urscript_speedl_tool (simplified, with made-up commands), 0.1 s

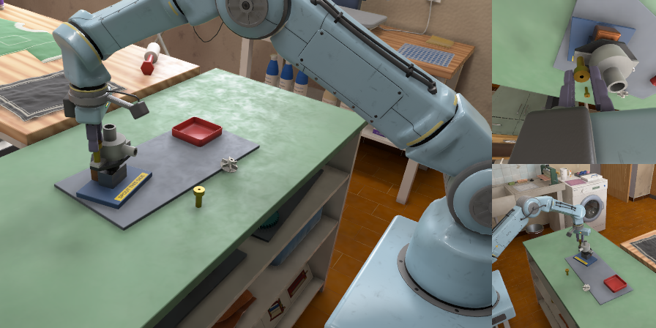R -245 449 772, 0 100 0, -3 0 100, 21. Base. Camera 586, 4 52 85, 100 -9 0

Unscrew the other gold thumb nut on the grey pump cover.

speedl(in_tool([-0.028, -0.002, 0.000, 0.00, 0.00, -2.01]), a=5)
rq_move(199)
set_base([0.000, 0.000, 0.00])
